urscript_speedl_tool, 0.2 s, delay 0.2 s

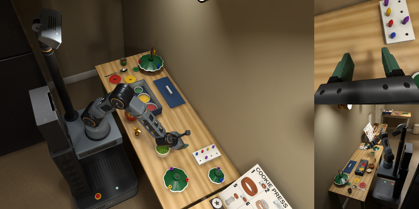R 225 1290 726, 64 69 34, 44 4 -90, 60. Base. Camera 1397, 5 79 61, 100 -6 0

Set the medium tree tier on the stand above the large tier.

speedl(in_tool([-0.090, 0.198, -0.085, -0.02, 0.12, -0.01]), a=5)
rq_move(91)
set_base([0.000, 0.000, 0.00])
